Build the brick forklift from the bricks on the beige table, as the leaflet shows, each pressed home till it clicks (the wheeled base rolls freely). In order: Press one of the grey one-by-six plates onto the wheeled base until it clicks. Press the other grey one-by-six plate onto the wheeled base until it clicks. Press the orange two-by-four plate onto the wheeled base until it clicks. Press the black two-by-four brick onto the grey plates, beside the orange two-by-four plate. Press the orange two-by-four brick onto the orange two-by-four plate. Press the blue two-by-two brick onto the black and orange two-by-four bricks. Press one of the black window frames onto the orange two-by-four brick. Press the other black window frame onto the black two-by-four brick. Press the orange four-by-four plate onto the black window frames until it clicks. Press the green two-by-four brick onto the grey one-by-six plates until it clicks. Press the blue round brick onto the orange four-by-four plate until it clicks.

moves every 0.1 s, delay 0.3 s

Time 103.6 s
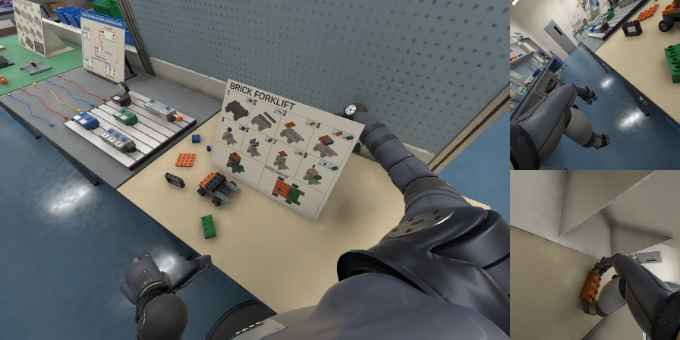C550 R547637394481587546407499463060t515510624i523585625m506585625r490540565l479539559e598596309 L439643280484598513576521439075t515498624i524408626m507408625r490460566l479461560e445632186 E472550

R500497500r500500497l501500498e501495500 L500496500e500496500
R500491500r500500497l500500498e501489500 L500490500e500490500
R500484501e501483500 L500484500e500483500
R500478500r500500497l500500498e501479500 L500479500e501480501
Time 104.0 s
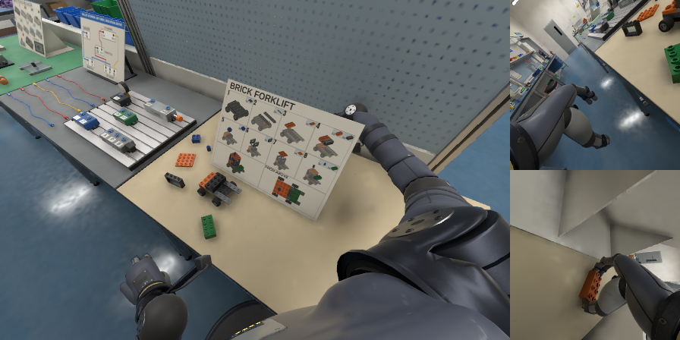C550 R547637394482587546407500464059t515510624i523584625m506584625r490540561l479540556e598596309 L439642280484598513576521439075t515498624i524408626m507408625r490460566l479461560e445632186 E472550

R500472500e502477500 L500474500e501480503
R500475500r500501498l500501498e501479500 L500476500e501480502
R500479500e500480499 L500480500e500480500
R499481500e500481499 L500481500e500480499
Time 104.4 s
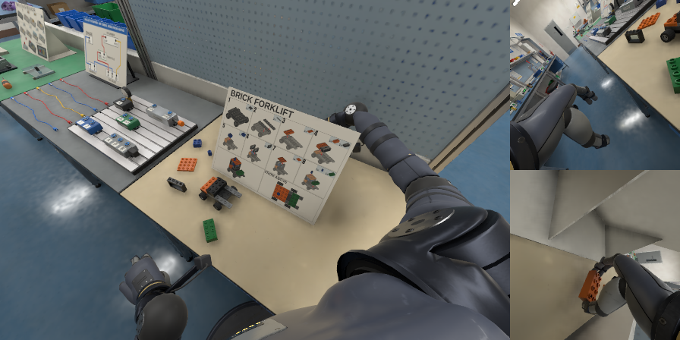C550 R547636394482587547407500464059t515510624i523584625m506584625r491540558l479540553e599596309 L439641280484598513576521439075t515498624i524408626m507408625r490460566l479461560e445633187 E472550

R499480500r499501499l500501499e500480499 L500480499e500480499
R500480500e500480499 L500480499e500480499
R500479500e501480499 L500480500e500480500
R500480500m500494500r500502499e500480499 L500480500e500480500
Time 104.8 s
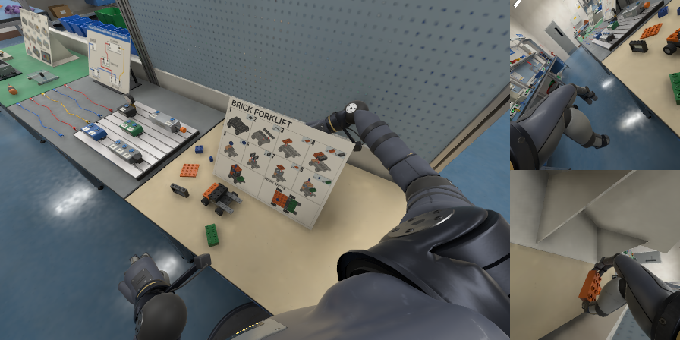C550 R547636394482587546407500464059t515510624i523584625m506584625r490541557l478541552e599596309 L439641280484598513576521439075t515498624i524408626m507408625r490460566l479461560e445633187 E472550

R500481500e500481499 L500481500e500480500
R500481500e500481499 L500481500e500480500
R500481499e500481499 L500481500e500480500
R500483500e500481499 L500483500e499479498
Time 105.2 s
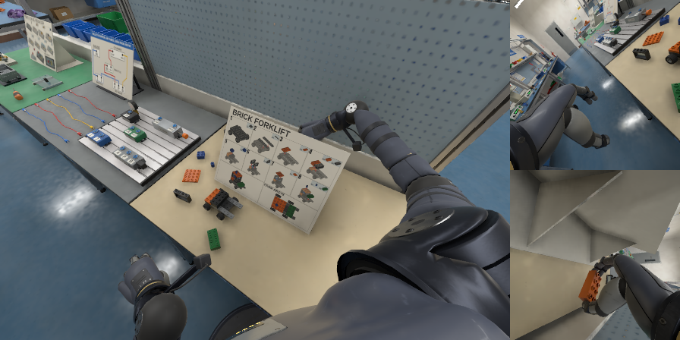C550 R547636394482587546407500464059t515510624i523584625m506584625r490543556l478541551e599595309 L439641280484598513576521439075t515498624i524408626m507408625r490460566l479461560e445632187 E472550

R500489500e499485499 L499489500e498482497
hold
hold
hold
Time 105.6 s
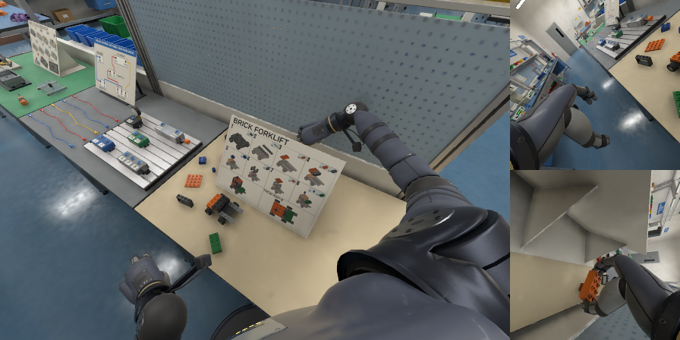C550 R547637394482587546407500464059t515510624i523584625m506584626r490543556l478541551e598596309 L439642280484598513576521439075t515498624i524408626m507408625r490460566l479461560e445632186 E472550

hold
hold
R509498497500502499500
R520497494499505499500
R530497489497507500500
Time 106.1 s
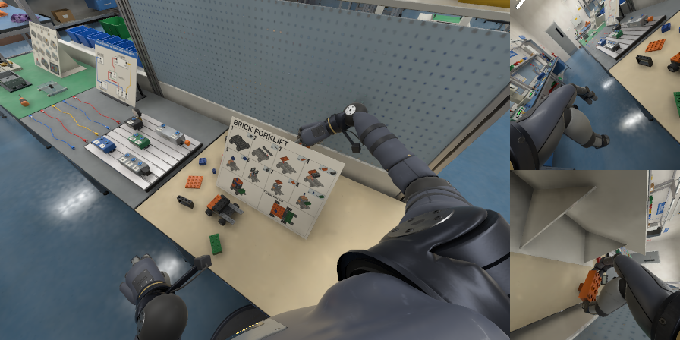C550 R547638394482587546407500464059t515510624i523584625m506584626r490543556l478541551e598596309 L438643280484598513576521439075t515498624i524408626m507408625r490460566l479461560e445632186 E472550

R538498485496508500500
R543497479497508500500
R545497474497508500500
R543497470497506501500
